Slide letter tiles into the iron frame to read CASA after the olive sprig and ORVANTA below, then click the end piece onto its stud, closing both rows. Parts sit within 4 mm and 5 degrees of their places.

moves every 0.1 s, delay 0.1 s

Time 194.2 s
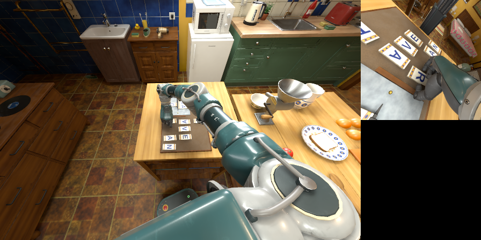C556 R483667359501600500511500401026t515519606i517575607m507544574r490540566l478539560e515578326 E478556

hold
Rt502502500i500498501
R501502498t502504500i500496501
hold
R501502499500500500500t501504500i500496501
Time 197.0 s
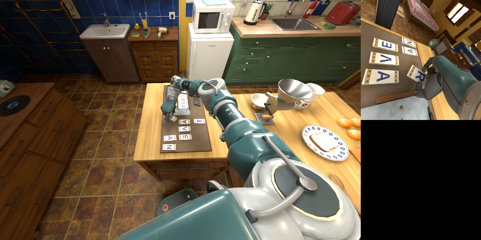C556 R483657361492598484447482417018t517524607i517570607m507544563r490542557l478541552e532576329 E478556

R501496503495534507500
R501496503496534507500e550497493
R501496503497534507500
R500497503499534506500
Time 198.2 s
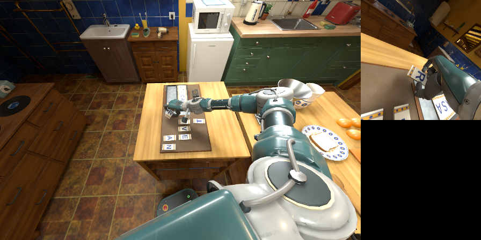C556 R482656369468593515417464542018t517524607i517570607m507545562r490542556l478542551e578574318 E478556

R499504505493532492500
R499505505490532491500
R499505505489532492500
R500505505489531493500
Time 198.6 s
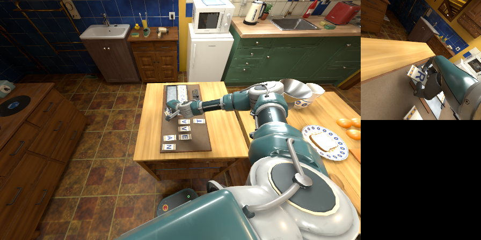C556 R483658373488598517449480584018t517524607i517570607m507545562r490542556l478542551e570573323 E478556

R499504504489527495500
R498503503490523497500e475501508
R499504502494516498500
R499505501497509499500
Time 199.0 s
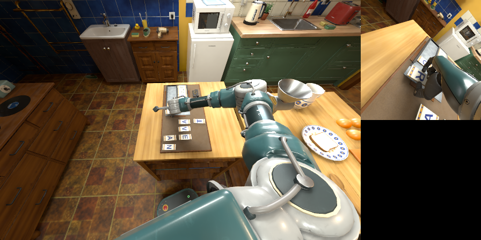C556 R484660374499600503487497599018t517524607i517570607m507545562r490542556l478542551e559574327 E478556

hold
hold
R499499499500500499500
hold
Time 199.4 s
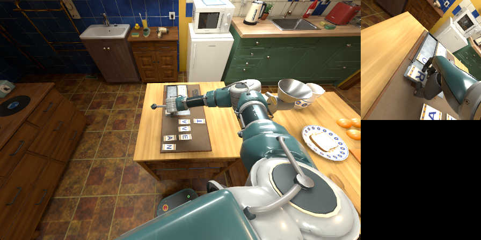C556 R484662375500600500496500600018t517524607i517570607m507545562r490542556l478542551e557575327 E478556

Rt499507497r500501499
hold
R501502500500499500500
R501505501
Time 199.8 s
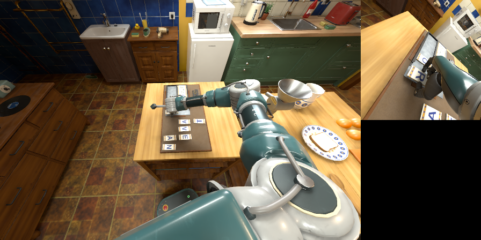C556 R484662375501600499496501600018t517524607i517570607m507545562r490543556l478542551e556575327 E478556

R501508501500499501500
R501509500500499501500
R501508500
R500506499
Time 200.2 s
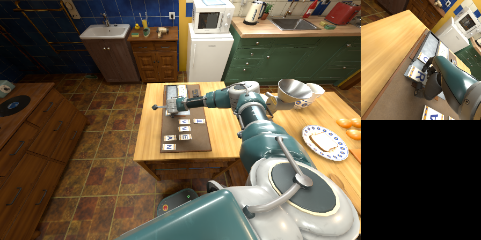C556 R485665376500600499494501600018t516524606i517570607m507545562r490543555l478542551e556576327 E478556

hold
hold
R500501500t501506499i501495499
R499501501t500502500i500498500
